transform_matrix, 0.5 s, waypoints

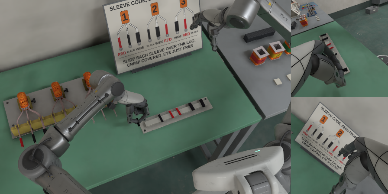R 599 -314 306, 0 0 -100, 100 0 0, 104, tips 9 -10 133, 25 112 135, 7 113 135, -11 113 131. L 515 -10 57, -36 8 -93, 20 98 1, 0, tips 18 -42 123, 20 -58 124, 7 -47 73, -11 -44 65. Base. Camera 8 316 1211, 44 -30 -85, -49 -87 6
right matrix: -0.001 1.000 -0.002 0.599 1.000 0.001 0.002 -0.314 0.002 -0.002 -1.000 0.306; gripper: 0.104; thumb: 0.009 -0.010 0.133; index: 0.025 0.112 0.135; middle: 0.007 0.113 0.135; ring: -0.011 0.113 0.131
left matrix: -0.911 0.198 -0.362 0.515 0.180 0.980 0.082 -0.010 0.371 0.009 -0.928 0.057; gripper: 0.000; thumb: 0.018 -0.042 0.123; index: 0.020 -0.058 0.124; middle: 0.007 -0.047 0.073; ring: -0.011 -0.044 0.065
base: 0.000 0.000 0.000

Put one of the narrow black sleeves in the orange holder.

right matrix: -0.001 1.000 -0.003 0.599 1.000 0.001 0.003 -0.314 0.003 -0.003 -1.000 0.306
left matrix: -0.836 0.276 -0.474 0.535 0.236 0.961 0.144 0.056 0.496 0.009 -0.868 0.066; thumb: 0.019 -0.050 0.119; index: 0.021 -0.052 0.120; middle: 0.007 -0.048 0.069; ring: -0.011 -0.045 0.061
